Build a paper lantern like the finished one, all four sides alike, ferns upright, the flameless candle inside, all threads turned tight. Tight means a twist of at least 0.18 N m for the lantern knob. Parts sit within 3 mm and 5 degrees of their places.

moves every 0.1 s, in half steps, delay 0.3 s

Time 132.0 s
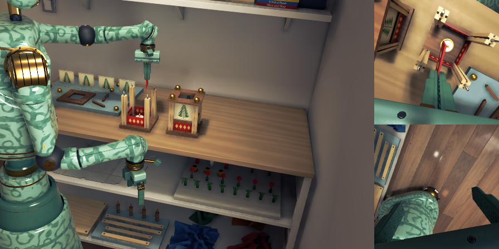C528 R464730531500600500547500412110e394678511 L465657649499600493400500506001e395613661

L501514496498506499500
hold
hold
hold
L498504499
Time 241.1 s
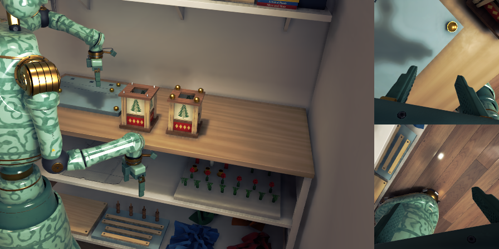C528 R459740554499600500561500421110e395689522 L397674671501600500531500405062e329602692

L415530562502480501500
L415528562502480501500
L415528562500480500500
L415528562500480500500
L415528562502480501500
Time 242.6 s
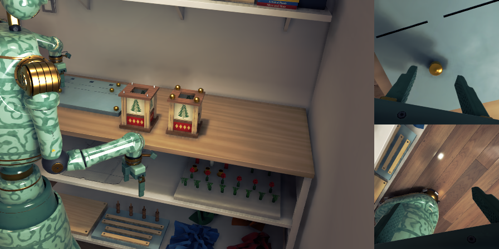C528 R459740554500600500561500421110e395689522 L337697713501600500574499433062e278614682

hold
L501506498499498502486
L502514497499496502500
L501522496500496500500
L500528497500496500500
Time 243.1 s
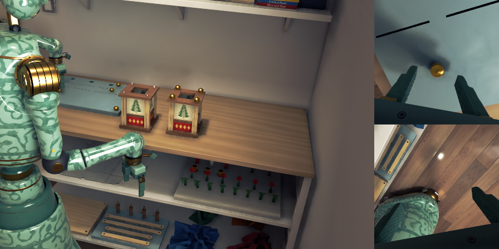C528 R459740554500600500561500421110e395689522 L337699713500600500575500434051e279614683

L501526498
L500522500
hold
hold
hold
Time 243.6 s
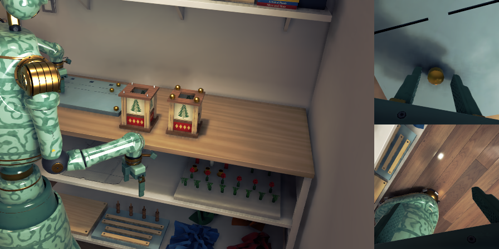C528 R459740554499600500561500421110e395689522 L337705713499600500576500436048e281615684

L501500498500500500492
hold
L500500500500500500492
hold
L498498499500500500492
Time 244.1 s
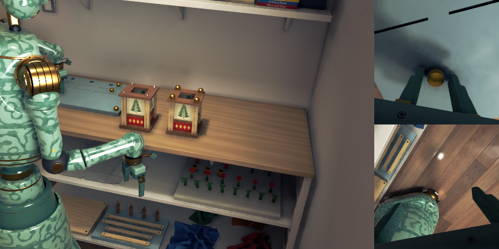C528 R459740554499600500561500421110e395689522 L337706713500600500576500436040e282615684

hold
L500498500500500500492
hold
hold
hold
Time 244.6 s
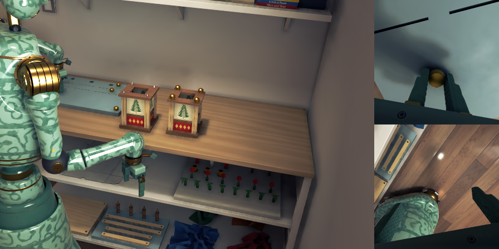C528 R459740554500600500561500421110e395689522 L337706713499600500576500436025e282615684

L501488498
L502470497500498500500
L514458488500494500500
L530454475500490500500
L551456460500488500500
L569462449500486500500e538490520
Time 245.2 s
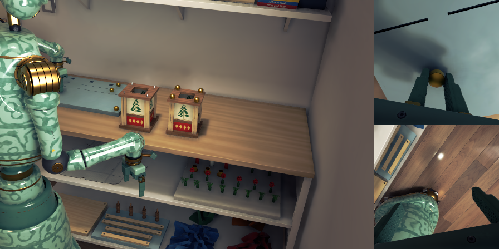C528 R459740554500600500561500421110e395689522 L338702712500600500577500437024e280614684

L576468439500486500500e550484524
L579468439498486499500
L577468438498486499500
L579468439498484499500
L579468439500484500500
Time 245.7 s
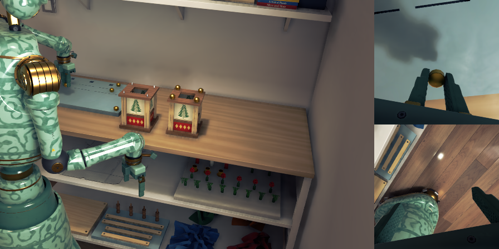C528 R459740554500600500561500421110e395689522 L355691699499600501584501446024e290611688

L579468439500486500500
L579466439498486499500
L579468439498484499500e588470505
L579468439498484499500
L579468439498486499500
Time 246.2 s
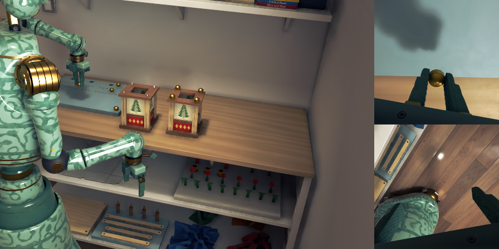C528 R459740554500600500561500421110e395689522 L375684684499600501591501458024e307608693

L579468439498486499500
L579468439500486500500
L578466440501486498500
L577466438500484497500
L577466438498484499500
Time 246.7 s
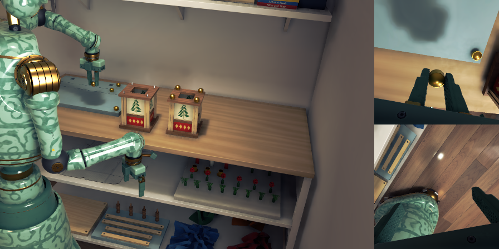C528 R459740554500600500561500421110e395689522 L400674666499600500596500473024e338598690

L578468440500486500500
L578468440501486498500
L578468440500486497500
L569472446498488499500
L555480458500490500500
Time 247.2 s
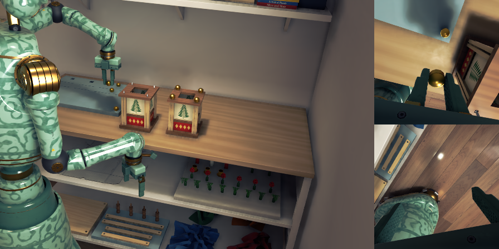C528 R459740554500600500561500421110e395689522 L422665649499600500599501487024e361591678

L538494471501492498500
L522510484500494497500
L509516494500496497500
L501508498
hold
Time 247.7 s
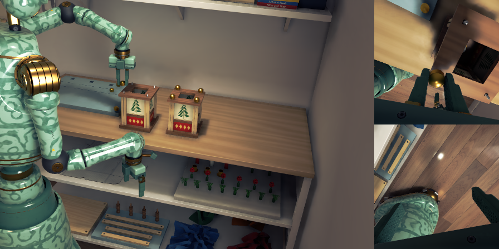C528 R459740554499600500561500421110e395689522 L437660638500600500600500497024e373590667

hold
hold
L501500488499500502500
L499502477
L500506480
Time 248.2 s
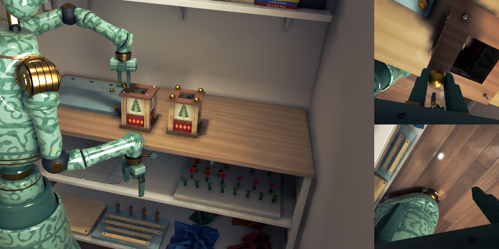C528 R459740554499600500561500421110e395689522 L438663637501600500600499499024e374591667

L500510490502500501500
L500510497
L498508499
L498506499
hold
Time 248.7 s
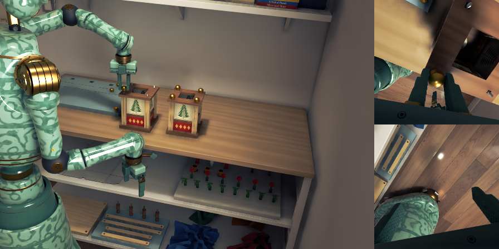C528 R459740554499600500561500421110e395689522 L439665634499600500600501499024e376592665

hold
hold
L500504500
L500510500
L498508499500502500500
L500504500500510500500
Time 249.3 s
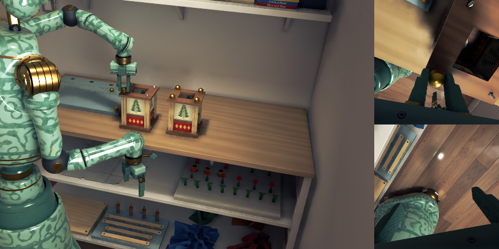C528 R459740554499600500561500421110e395689522 L439666634499600500600501499024e376593665

L500504500500542500500
L500504500498578499500
L500502500500598500500
L500502500500606500500
L500502500498610499500
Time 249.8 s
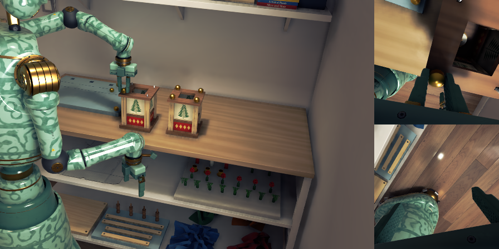C528 R459740554499600500561500421110e395689522 L439667633499600500595500468024e376596666

L500502500500610500500
L500502500500610500500
L500502500498608499500
L500502500498610499500
L499502502500610500500
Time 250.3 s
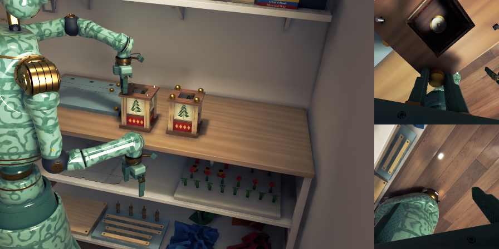C528 R459740554499600500561500421110e395689522 L439667633499600500521500402024e376605668

L499502502500610500500
L500502503498610499500
L500502503498610499500
L500502503501610498500
L500502503501610498500
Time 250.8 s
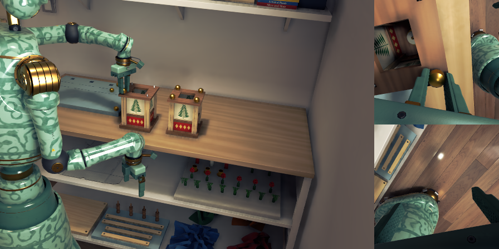C528 R459740554499600500561500421110e395689522 L438667633499600500426499432024e376614668

L500502503501610498500e500540493
L500500503501608498500
L500500503501610498500
L500500503501610498500
L502500504500610497500
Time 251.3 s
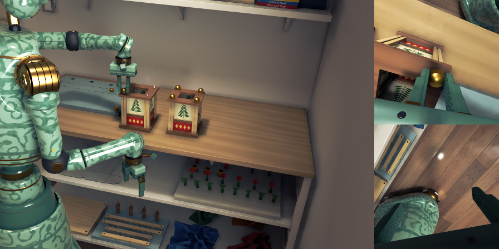C528 R459740554499600500561500421110e395689522 L438667633499600500404499529024e376623667

L502500504500610497500e501540486
L502500504501610498500
L502500501501610498500e501522491
L503500502500608497500e500510497
L503500502498602499500e498504499
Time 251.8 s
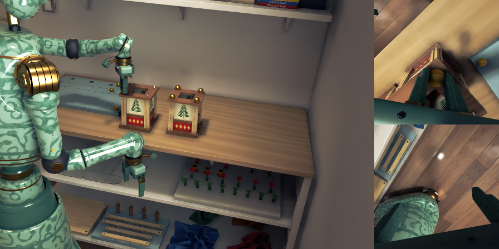C528 R459740554499600500561500421110e395689522 L438667633499600500477500597024e376632663

L502500501501592498500e499500502
L502500501501556498500
L502500501498520499500
hold
hold
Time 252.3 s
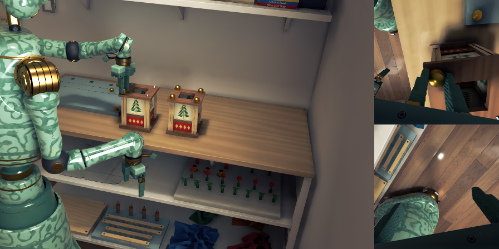C528 R459740554499600500561500421110e395689522 L438667633499600500557501582024e376632663

L502500501500498500510
L502500501500490500500
L502500501500462500500
L500500500500432500500
L500498500500410500500
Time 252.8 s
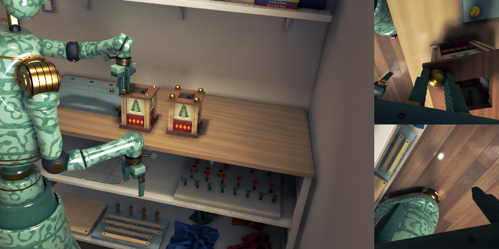C528 R459740554499600500561500421110e395689522 L439667633499600500556501583034e376632663

L500498500500398500500
L498498499500392500500
L497498500500392500500
L498498499500392500500e497474508
L498500499500392500500
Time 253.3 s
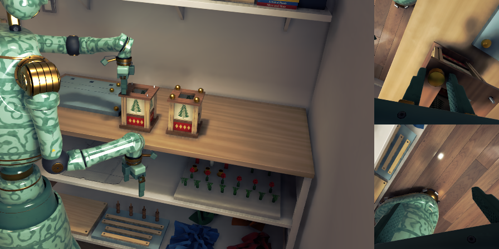C528 R459740554499600500561500421110e395689522 L439667633499600500484500599034e376626666

L500500500500392500500
L500500500500392500500
L498498499500392500500
L498498499500392500500
L500498500500392500500
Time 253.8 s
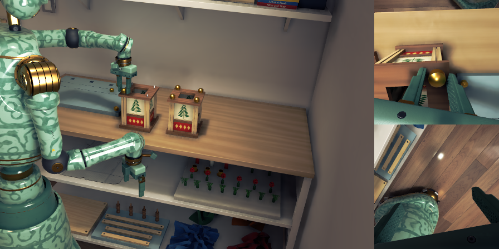C528 R459740554499600500561500421110e395689522 L439667634499600500404499526034e376616668

L500498500499392502500
L498498499499392502500
L498498499500392500500
L498500499500392500500
L498500499500392500500
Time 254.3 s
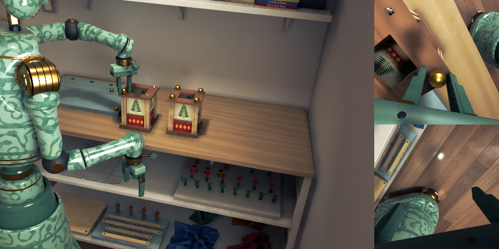C528 R459740554499600500561500421110e395689522 L439667634499600500422499438034e376608668

L498498499500392500500
L500498500500392500500
L500498500500392500500
L498498499500392500500
L498500499500392500500
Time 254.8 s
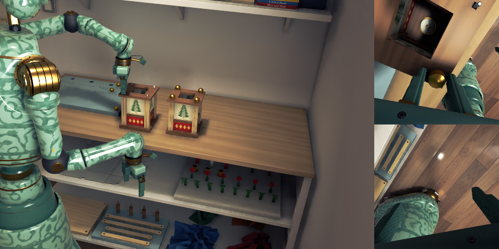C528 R459740554499600500561500421110e395689522 L439667634499600500525500403034e376597666

L498500499500394500500
L498498499500402500500
L500498500500420500500
L500500500500454500500
L498500499500484500500
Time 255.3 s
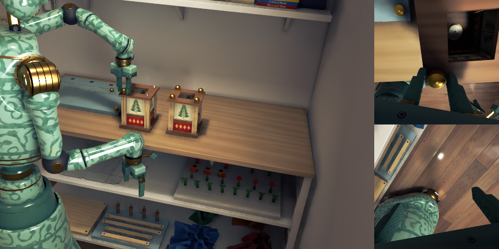C528 R459740554499600500561500421110e395689522 L439667633499600500595501469034e377588662

hold
L500498500
L500498500500502500482
hold
L498500499500510500500
L500500500500540500500
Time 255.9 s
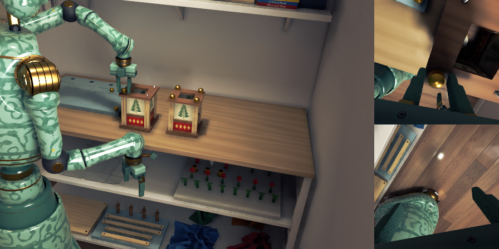C528 R459740554499600500561500421110e395689522 L439667634499600500599501490034e377587661

L500500500498572499500
L500498500498592499500
L500498500500604500500
L500498500500608500500
L500498500498608499500
